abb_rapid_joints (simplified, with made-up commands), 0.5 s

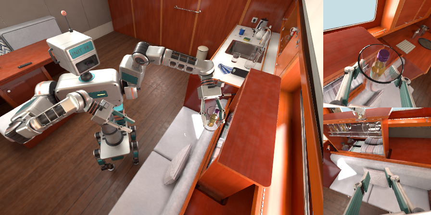R joints 104 1 -66 91 -119 78 4, 466 237 204, 27 74 -62, 94 -34 0, 44. L joints 158 8 119 83 -87 -77 117, 570 649 261, 80 -5 -59, -6 -100 0, 80. Torso joints 375. Camera 914 286 842, -63 17 -76, 23 97 3
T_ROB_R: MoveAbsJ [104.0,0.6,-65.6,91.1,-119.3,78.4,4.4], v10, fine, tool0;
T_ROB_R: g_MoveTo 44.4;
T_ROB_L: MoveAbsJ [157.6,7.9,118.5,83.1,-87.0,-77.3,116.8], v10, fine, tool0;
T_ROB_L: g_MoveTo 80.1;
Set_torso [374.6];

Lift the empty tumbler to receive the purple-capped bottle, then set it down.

T_ROB_L: MoveAbsJ [146.7,14.4,110.7,64.0,-87.5,-69.9,134.3], v300, fine, tool0;
T_ROB_L: g_MoveTo 67.7;
